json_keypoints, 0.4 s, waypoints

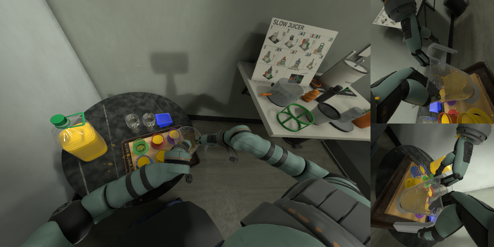R 383 -313 639, 22 -21 -95, 56 82 -6, 45, tips 13 11 105, 18 67 106, 4 69 106. L 399 -195 643, 27 9 -96, -46 88 -5, 0, tips 13 -36 104, 17 -45 105, 4 -46 104. Base. Head -29 39. Camera 244 -43 1171, 42 -37 -83, -45 -88 16
{"right": {"points": [356.7, -287.4, 753.6, 364.8, -339.9, 641.2, 401.2, -286.6, 637.6], "thumb": [12.7, 10.6, 104.7], "index": [18.3, 67.2, 105.8], "middle": [3.7, 68.6, 105.8]}, "left": {"points": [366.5, -205.9, 758.0, 394.1, -186.6, 642.4, 403.4, -204.3, 643.4], "thumb": [13.4, -35.7, 104.0], "index": [17.0, -45.1, 105.0], "middle": [4.0, -45.8, 104.4]}, "base": [0.0, 0.0, 0.000], "head": [-0.498, 0.680]}

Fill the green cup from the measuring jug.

{"right": {"points": [351.5, -286.2, 721.5, 370.3, -333.5, 609.9, 398.7, -292.2, 608.5], "thumb": [15.5, 45.7, 94.6], "index": [17.4, 43.5, 100.3], "middle": [3.6, 54.2, 102.3]}, "left": {"points": [360.8, -204.0, 725.3, 395.6, -185.9, 611.5, 404.8, -203.6, 613.2], "thumb": [17.2, -63.3, 89.0], "index": [16.0, -26.9, 95.8], "middle": [4.1, -36.8, 99.5]}, "head": [-0.495, 0.681]}
